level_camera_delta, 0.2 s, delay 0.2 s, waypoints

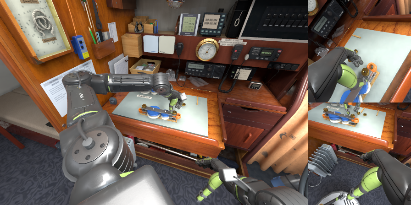R 155 463 166, -51 86 5, 29 12 95, 96, tips 15 -12 123, 21 106 124, 4 106 125, -13 107 122, -28 104 102. L 111 437 494, 1 100 1, -72 1 -70, 35, tips 15 -22 124, 23 -72 125, 6 -72 125, -10 -40 66, -21 -39 59. Base. Head 59 38. Camera 527, 0 62 78, 100 0 0

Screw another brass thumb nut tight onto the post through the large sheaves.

R500501500500501500500 L500490520500488500501t500500500i500500500m500500500r500500500l500499499 B500500500
